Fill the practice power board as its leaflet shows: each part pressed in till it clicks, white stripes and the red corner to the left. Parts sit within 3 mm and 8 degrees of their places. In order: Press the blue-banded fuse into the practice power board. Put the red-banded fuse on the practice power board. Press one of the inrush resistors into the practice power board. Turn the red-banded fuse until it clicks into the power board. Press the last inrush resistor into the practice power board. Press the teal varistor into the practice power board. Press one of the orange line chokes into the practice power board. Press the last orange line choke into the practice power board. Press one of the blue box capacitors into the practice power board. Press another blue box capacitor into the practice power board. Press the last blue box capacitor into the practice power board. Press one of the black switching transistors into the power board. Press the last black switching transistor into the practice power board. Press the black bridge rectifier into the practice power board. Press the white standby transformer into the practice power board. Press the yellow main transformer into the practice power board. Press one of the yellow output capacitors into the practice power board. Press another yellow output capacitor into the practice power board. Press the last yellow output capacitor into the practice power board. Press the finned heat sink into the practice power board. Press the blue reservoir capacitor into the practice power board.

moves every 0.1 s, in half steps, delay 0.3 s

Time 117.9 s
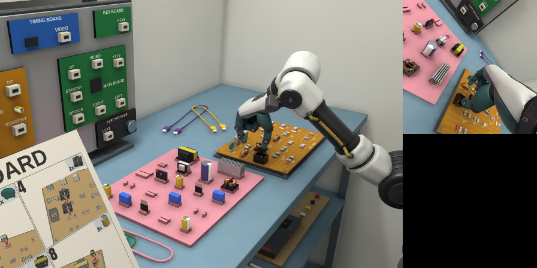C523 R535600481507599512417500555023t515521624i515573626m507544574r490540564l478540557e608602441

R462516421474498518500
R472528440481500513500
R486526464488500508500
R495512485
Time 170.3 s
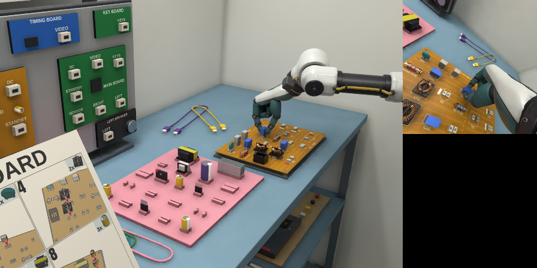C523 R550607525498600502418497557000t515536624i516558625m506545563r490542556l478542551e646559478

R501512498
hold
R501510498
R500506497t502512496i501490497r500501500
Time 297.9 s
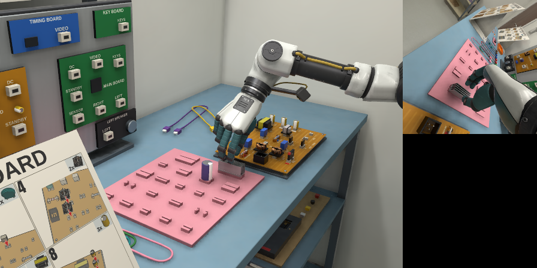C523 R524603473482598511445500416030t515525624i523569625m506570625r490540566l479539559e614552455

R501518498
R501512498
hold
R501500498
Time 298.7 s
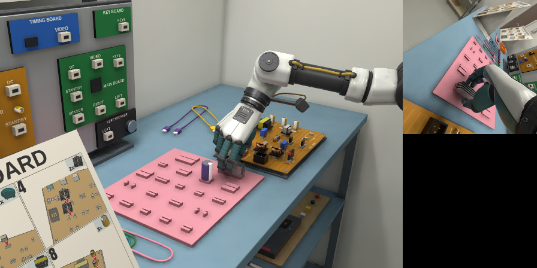C523 R524609473482598512446500416032t515523624i523571625m506571625r490540566l479539559e614553454

hold
Rt500505500i500496500m500495500
Rt500504500i500496500m500495500
Rt500504500i500496500m500495500
Rt500504500i500496500m500495500
Rt500499500i500496500m500500499
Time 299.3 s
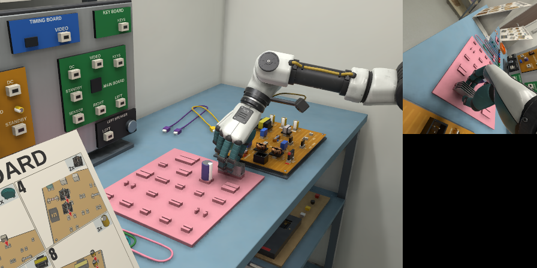C523 R524609473482598512446500416023t515528624i523566625m506566625r490540566l479539559e613553454

Rt500504499i500499500m500497499
Rt501512496i499496498m500494497r500500498l500501498
Rt502520493i499493497m500490496r500500497l501500497
Rt502520493i499492497
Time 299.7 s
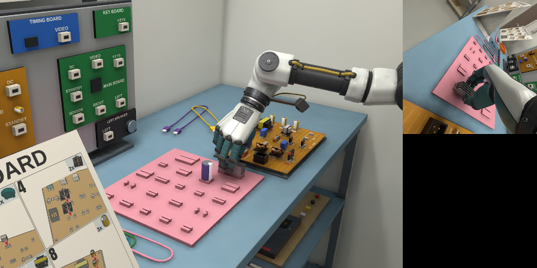C523 R524609473482598512446500416020t515529625i524563626m506564625r490540566l479539559e613553454

Ri499491498m499490496r500500497l501501497
R503494497t501518494r500500497l500500498
R503490497l500500498
R504478501500504500500i499491497m500490496r500500497l500500498
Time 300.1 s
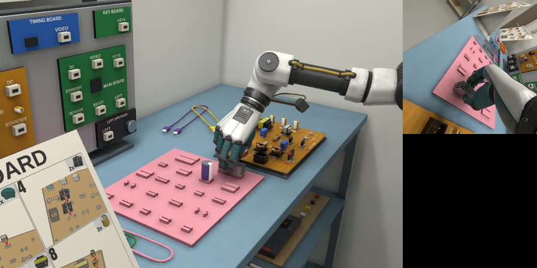C523 R524609473482598512446500416017t515531624i524563625m507563625r490540563l479539557e613553454

R508458506500510500500
R520448517500518500500
R535448530500528500500r499501498l500501498
R547458537500536500500
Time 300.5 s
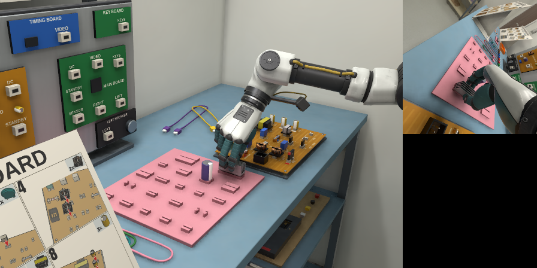C523 R524606473482598512444500417016t515531624i524563625m506563625r491540560l479540554e616553455

R550468540500538500500
R549480541500538500500t502518494r500501499l500501499
R547488543500536500500
R547492543500536500500
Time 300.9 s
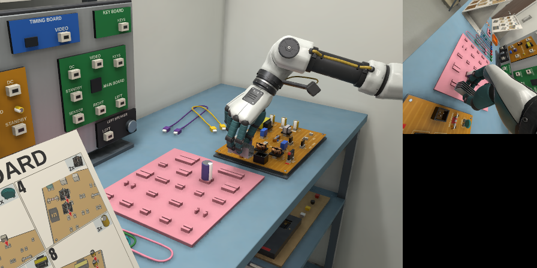C523 R532597480485598515428500430016t515531624i524563625m506563625r490541558l479541552e629553462

R549492541500536500500r500501499
R549494541500538500500
R547496543501538498500
R547498543501538498500
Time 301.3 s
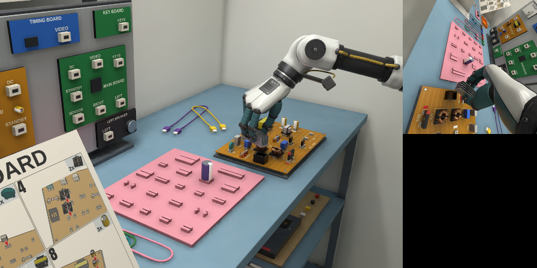C523 R542595489489598518413500451016t515531624i524563625m506563625r490542557l478542551e643549469

R547498543500538500500
R547498543500538500500
R547498543500538500500
R546498542500536500500
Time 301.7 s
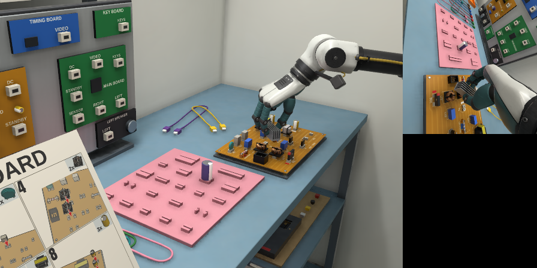C523 R553595499496598520402500479016t515531624i524563625m506563625r490542556l478542551e655544475

R547498543501538498500
R547498543503538500500
R549500544503538500500
R546504544500538500500
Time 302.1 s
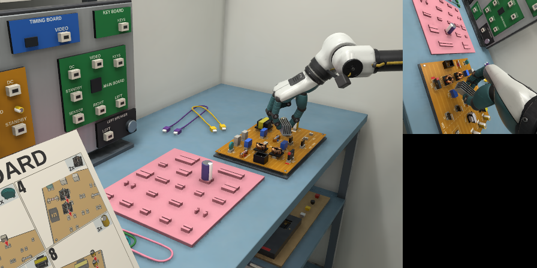C523 R563595508501598520400500505016t515531624i524563625m506563625r490542556l478542551e664536480

R546506544500538500500
R546512544500538500500
R547518543500538500500
R541526538500534500500
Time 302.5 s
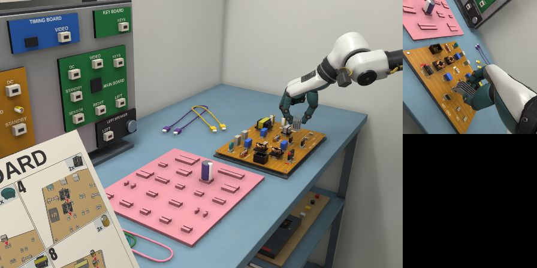C523 R572596516506598520404500528016t515531624i524563625m506563625r490542556l478542551e669528484

R529534527501526498500
R515530513501516498500
R505516504
hold
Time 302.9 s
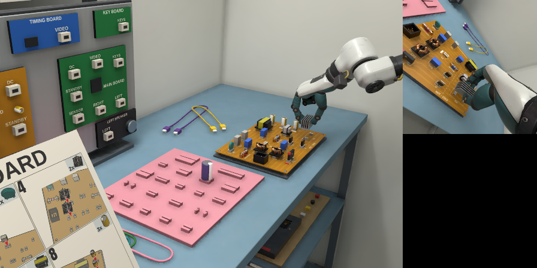C523 R582602526511598518415500553016t515531624i524563625m506563625r490542556l478542551e671528483

hold
hold
hold
hold
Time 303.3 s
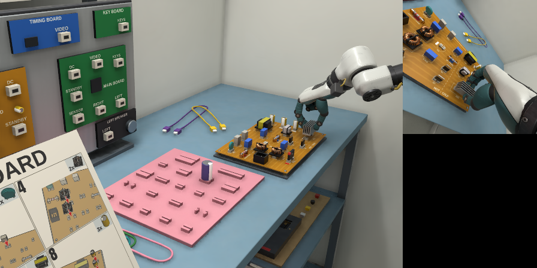C523 R582604526511598518416500555016t515531624i524563625m506563625r490542556l478542551e671531481

R497498497
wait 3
R498498499502500501500
R500500497502498504500
R500502497
R500502497
